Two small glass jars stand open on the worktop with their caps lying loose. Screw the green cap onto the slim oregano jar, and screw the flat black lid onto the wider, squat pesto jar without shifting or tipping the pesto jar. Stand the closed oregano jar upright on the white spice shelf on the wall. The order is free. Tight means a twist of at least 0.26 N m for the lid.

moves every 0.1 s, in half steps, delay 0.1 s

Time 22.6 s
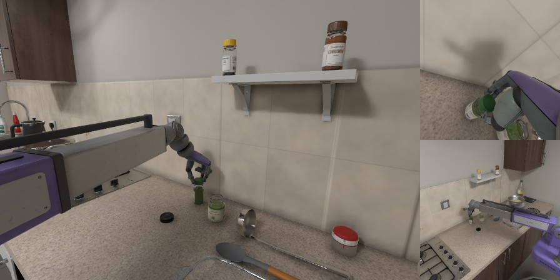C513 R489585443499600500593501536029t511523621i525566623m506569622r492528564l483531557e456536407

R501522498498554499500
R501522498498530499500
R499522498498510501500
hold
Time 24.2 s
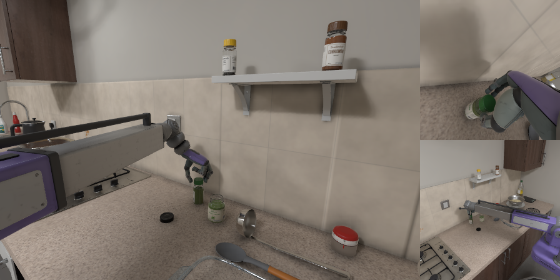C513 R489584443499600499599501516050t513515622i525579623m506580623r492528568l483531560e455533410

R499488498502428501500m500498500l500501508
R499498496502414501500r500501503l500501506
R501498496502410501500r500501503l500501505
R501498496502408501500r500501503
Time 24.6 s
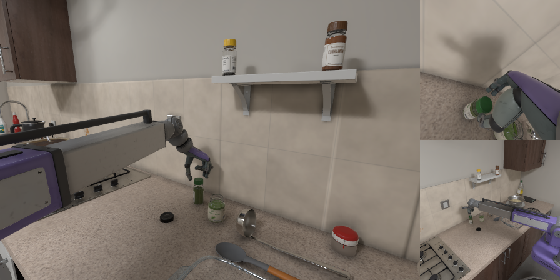C513 R489582443499600499580501560050t515515622i524580623m506580623r492530575l482531568e462532399

R502498499501408502500l500501502
R502498499501408502500
R501498496501410502500
R501498496501408502500
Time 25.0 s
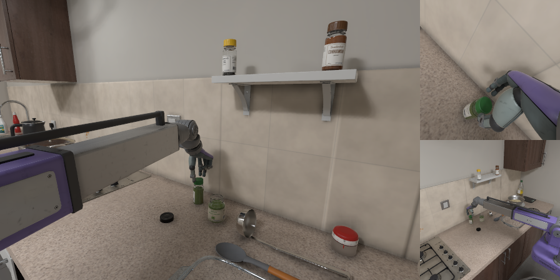C513 R489582443500600498530502595050t515515622i524580623m506580623r492531578l482532570e475532393

R501498496503410503500
R501498498503418503500
R501498496501432502500
R501498498499458502500
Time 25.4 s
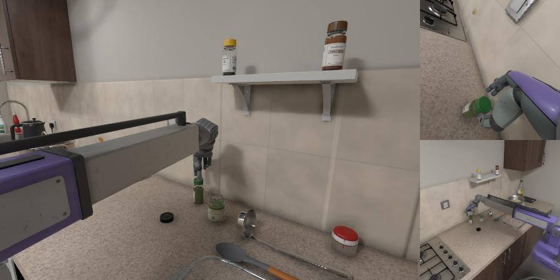C513 R489582443500600499473501596050t515515622i524580623m506580623r492531578l482532570e489532396

hold
hold
hold
R500508494502500501500t500503500i500498500m500497500
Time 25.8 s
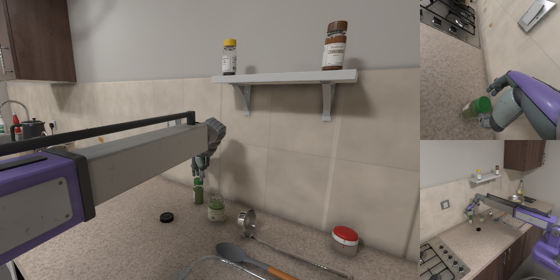C513 R489582443500600499461501592050t515515622i524580623m506580623r492531578l482532570e491532397

R500518494t500504500i500497500m500495500
R502516494i500497500
R501506496i500495500m500495500
Rt500502500i500494500m500495500
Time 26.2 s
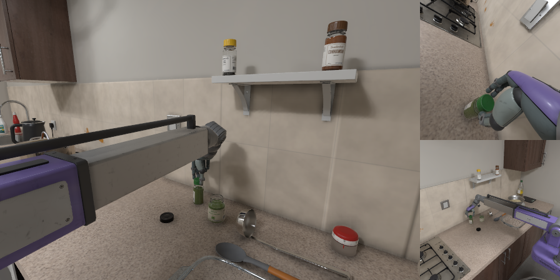C513 R489585443499600500461500592042t515519622i524576623m506575623r492531578l482532570e491535396

Ri500493500m500495500
Rt500504500i500493500m500495500
Rt500505500i500493500m500495500
Rt500501500i500498500m500498500
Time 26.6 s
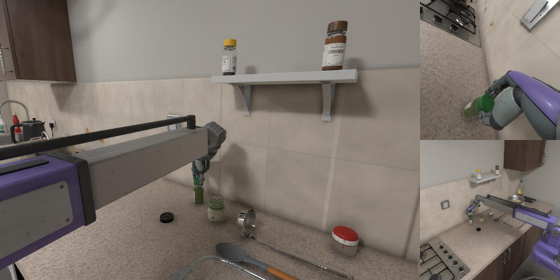C513 R489585443499600500461500592034t515520623i524569623m506569623r492531578l482532570e491535396

Rt501515496i499492498m500494498r500500498l501500499
Rt503530489i498485496m500487495r500499496l501499497
Rt504540483i497479494m499482492l502499496
Rt504538483i497479494m499482492r500499496l502499496
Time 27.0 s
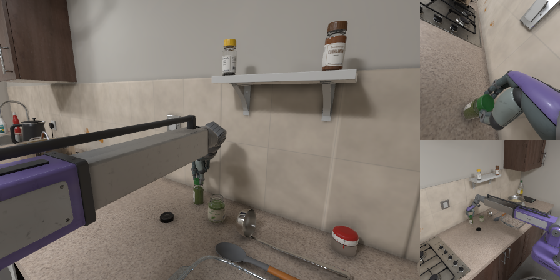C513 R489585443499600500461500592030t515523622i524568623m506568623r492530575l482531567e491535396

Rt504538483i497477493m499480491r500499496l502500496
Rr500499496l501499496
R501502498r500499496l501499496
R502510499r500499496l500499496
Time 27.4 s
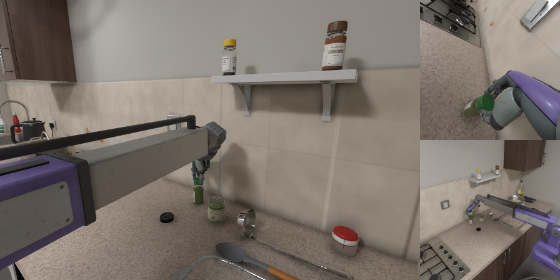C513 R489585443499600500461500592030t515523622i525568623m506568623r492529571l484530562e491535396

R502518499500512500500r500499496
R502520499500532500500t505538483r500499496l500500498
R502520499500554500500r500499496l501501498
R502520499498570499500
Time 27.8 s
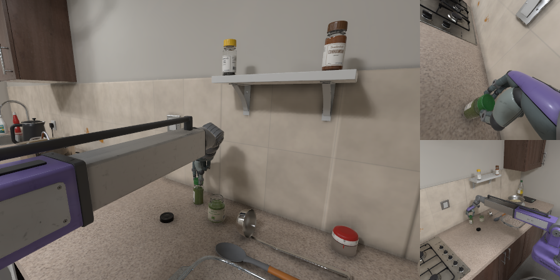C513 R489585443499600500479500598029t515523622i526567623m506567622r492528567l483530558e487536394

R503522497498580499500
R501522496499582498500
R501522496501580498500i495479494m500481492r500501498
R501522498500570500500
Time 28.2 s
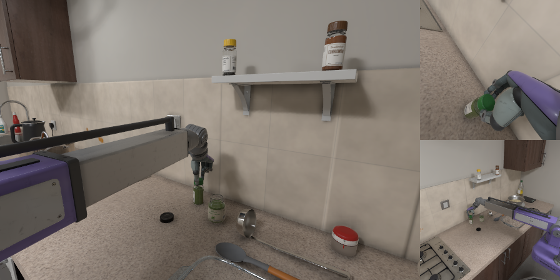C513 R489586442499600500532500595030t514523622i525567623m506568622r492528566l484531557e474536392

R502522499500552500500
R502522499498526499500
hold
R503522497498502499500t507538483r499500497
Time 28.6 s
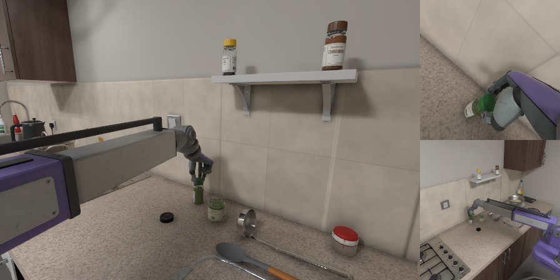C513 R489586443500600501552500585030t512523621i524568623m507568622r492528566l484531557e468536394

hold
hold
R500528500498516501500
R499536502498532501500
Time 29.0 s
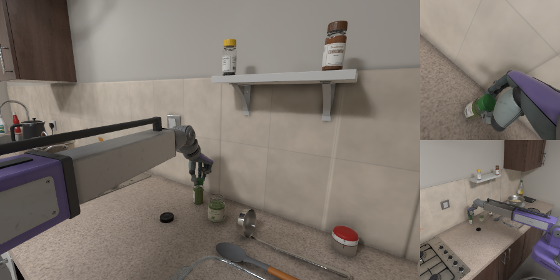C513 R489586443500600501555499584030t511523621i524567623m507569622r492528565l484531557e467536394

R498536501498542499500
R498534499498540499500
R501534498498526501500
hold
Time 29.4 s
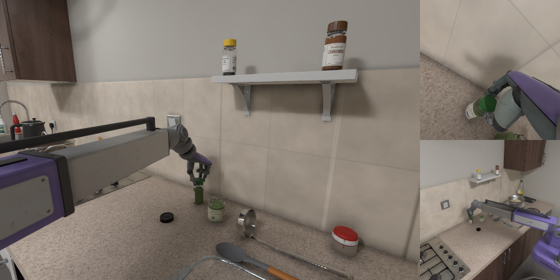C513 R488586443501600501573499569029t505524620i524566623m508570622r492528565l484531557e462537398

hold
hold
R500538500498518501500
R499544502499534502500
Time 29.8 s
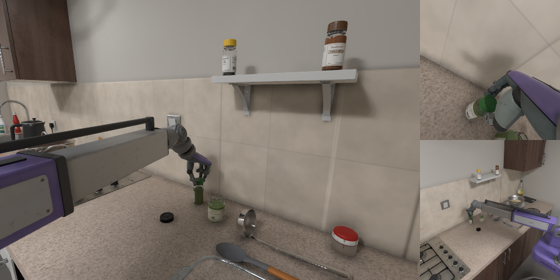C513 R488586443501600501575499566029t504524620i524566623m508570622r492528565l484531557e461537398

R499544504499542504500
R499542502497540503500
R498542501497528503500t517536486r500501498l500500501
R498542499
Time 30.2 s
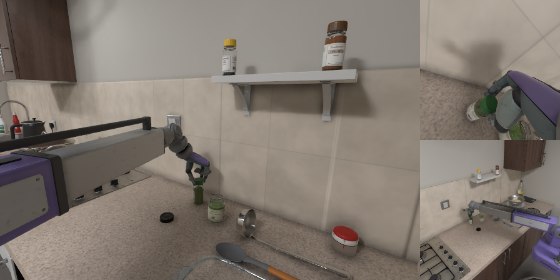C513 R488587444501600501589498546026t498525618i524564623m509570622r492528565l484531557e457538404

hold
hold
R499542498497518503500
R498542499497534503500
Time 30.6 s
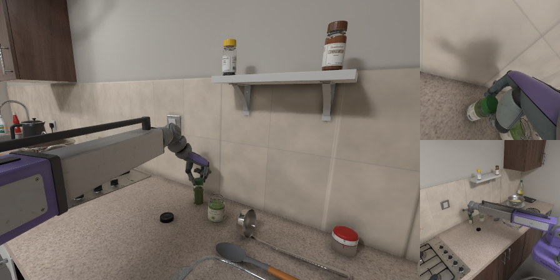C513 R488587444501600501590498543026t497526618i524564622m509570622r492529564l483531557e457538405

R498544501497542503500
R498542501499540504500
R496542499499528504500
hold
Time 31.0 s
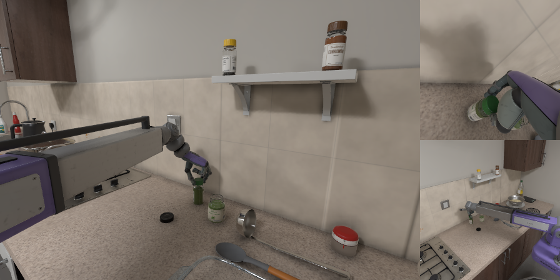C513 R488587444502600501598498520024t493527617i523562622m509570622r492529564l483531557e454538411

hold
hold
R499540498507508506500
R499542498514514508500
R499542498518518509500
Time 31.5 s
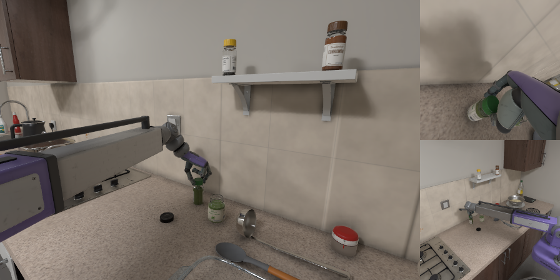C513 R489587444501600504599498517024t493527617i523562622m509570622r492529564l483531557e454538410

R499542498519518507500
hold
R498542499505506504500
R498542501
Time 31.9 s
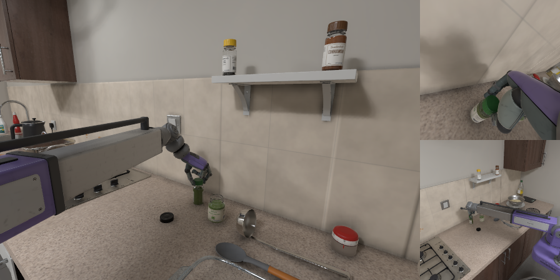C513 R489587444499599513600500509023t492528616i523561622m509570622r492529564l483531557e455538408

hold
hold
R498542501507508504500
R499542502513516506500
R499544502515520506500
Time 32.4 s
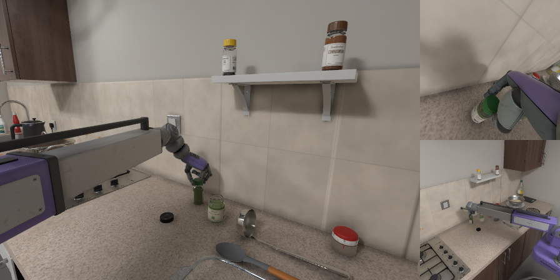C513 R489587444499598517600500505022t491528616i523561622m510570622r492529564l483531557e455539407

R499544502515520506500t526532490
hold
hold
hold
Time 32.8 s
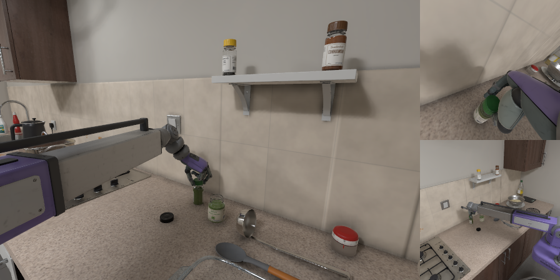C513 R489587444499597523600502497021t490529615i523561622m510570622r492529564l483531557e455539407

R498536501500484500500
R498530499499466498500
R497524495501454498500
R500516494502452501500
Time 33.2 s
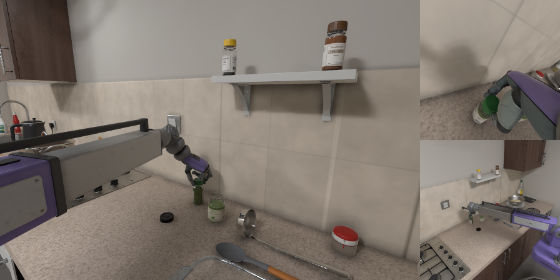C513 R489587444496598521599501515024t494527617i524563622m509570622r492529564l483531557e456539402

R502512494503456503500
R502508494502466501500
R501508496502480501500
hold
